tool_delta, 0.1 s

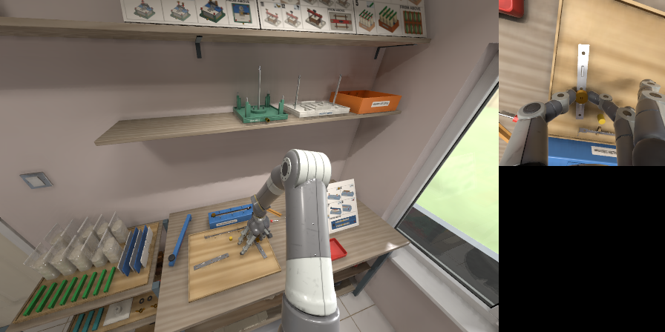R 46 827 562, -3 100 -1, -88 -3 -47, 17, tips 0 -22 175, 30 108 171, 0 19 177, -30 95 176. Base. Camera 885, 0 53 85, 100 0 0

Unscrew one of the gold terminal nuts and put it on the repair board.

R499501506500500500485t500513495i500501499m500480492r500500500 B500500500
